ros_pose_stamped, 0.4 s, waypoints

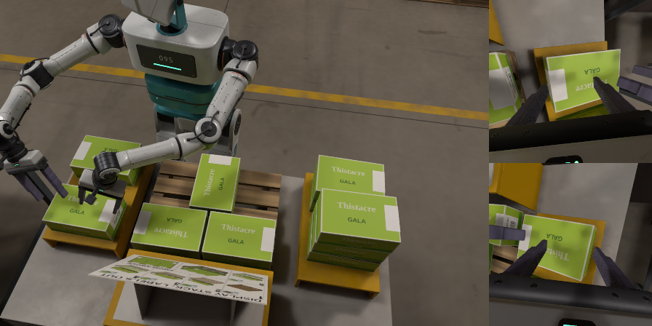R 600 -268 954, 21 40 -89, 17 -91 -37, 99. L 587 -98 952, 9 -36 -93, 14 -92 37, 97. Base. Camera 1028 517 2068, -55 -15 -82, -28 96 1
right_pose: {position: {x: 0.6001, y: -0.2682, z: 0.9536}, orientation: {x: -0.970, y: -0.063, z: -0.121, w: 0.200}}
right_gripper: {position: 0.0991}
left_pose: {position: {x: 0.5870, y: -0.0983, z: 0.9522}, orientation: {x: 0.979, y: 0.078, z: 0.030, w: 0.187}}
left_gripper: {position: 0.0972}
base: {forward: 0.0000, left: 0.0000, turn_left: 0.000}

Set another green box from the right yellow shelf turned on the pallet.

right_pose: {position: {x: 0.5999, y: -0.2674, z: 0.9421}, orientation: {x: -0.971, y: -0.060, z: -0.121, w: 0.195}}
left_pose: {position: {x: 0.5884, y: -0.0966, z: 0.9409}, orientation: {x: 0.979, y: 0.073, z: 0.033, w: 0.187}}
base: {forward: -0.0001, left: 0.0000, turn_left: 0.000}
